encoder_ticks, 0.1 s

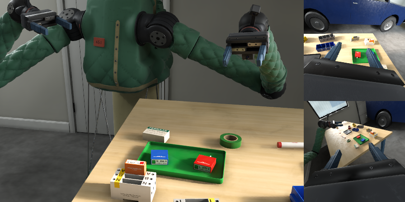R joints 55 30 -34 137 -107 61 19, 557 54 304, 25 94 -23, 96 -27 -8, 84. L joints -26 60 59 129 -113 60 7, 570 658 252, 94 0 -34, -4 -99 -11, 76. Torso joints 547. Camera 1417 758 449, -86 -36 -35, -39 92 0
2671,2387,1659,3605,830,2739,2259,84,1753,2727,2715,3518,763,2728,2129,76,547

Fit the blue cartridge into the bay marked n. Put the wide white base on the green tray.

2691,2354,1612,3542,842,2745,2197,84,1753,2761,2686,3521,732,2758,2200,66,547
